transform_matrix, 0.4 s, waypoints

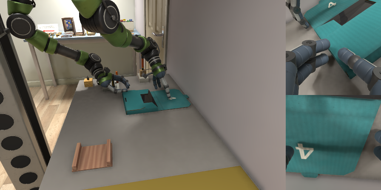R 545 -21 29, 24 -7 -97, 7 100 -5, 112, tips 0 -65 146, 12 63 147, -12 64 146. L 373 71 41, 78 -52 -36, -63 -65 -43, 11, tips 0 15 146, 12 -13 147, -12 -13 147. Base. Camera 111 -755 453, 35 81 -47, 91 -41 -1
right matrix: -0.970 0.066 0.236 0.545 0.052 0.996 -0.067 -0.021 -0.239 -0.053 -0.970 0.029; gripper: 0.112; thumb: 0.000 -0.065 0.146; index: 0.012 0.063 0.147; middle: -0.012 0.064 0.146
left matrix: 0.009 -0.631 0.776 0.373 -0.562 -0.645 -0.518 0.071 0.827 -0.431 -0.360 0.041; gripper: 0.011; thumb: 0.000 0.015 0.146; index: 0.012 -0.013 0.147; middle: -0.012 -0.013 0.147
base: 0.000 0.000 0.000

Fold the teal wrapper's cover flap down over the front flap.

right matrix: -0.967 0.100 0.236 0.536 0.085 0.994 -0.075 -0.058 -0.242 -0.052 -0.969 0.020; thumb: 0.000 -0.064 0.146
left matrix: -0.005 -0.657 0.754 0.371 -0.575 -0.615 -0.539 0.068 0.818 -0.436 -0.375 0.031; gripper: 0.028; thumb: 0.000 0.031 0.150
